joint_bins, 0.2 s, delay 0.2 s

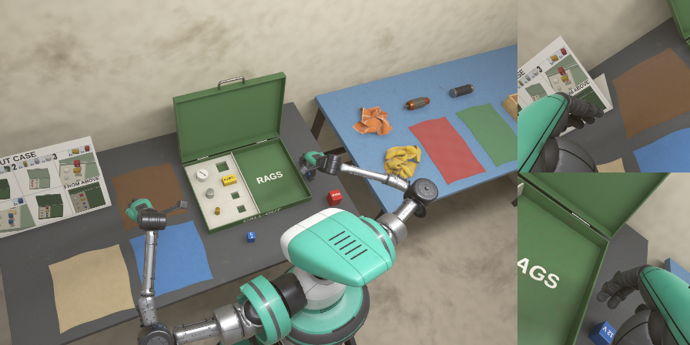R joints 87 84 -76 131 -122 75 -116, 459 -298 124, 0 1 -100, 97 -23 0, 60, tips 15 9 125, 24 84 126, 6 85 125, -10 40 66, -21 39 59. L joints 100 82 -62 110 83 -85 28, 481 363 284, 0 -1 -100, -100 0 0, 96, tips 15 12 123, 21 -106 124, 4 -106 125, -13 -107 122, -28 -104 102. Torso joints 238. Base. Camera -191 549 1637, 41 -37 -83, -53 -84 12

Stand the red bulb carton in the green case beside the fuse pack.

126 146 128 132 134 118 120 171 129 127 128 128 128 128 128 128 128 128 128 128 128 128 128 128 128 128 128 128 128 128 255 128 128 128 128 128 128 128 128 128 128 128 128 128 128 128 128 128 128 128
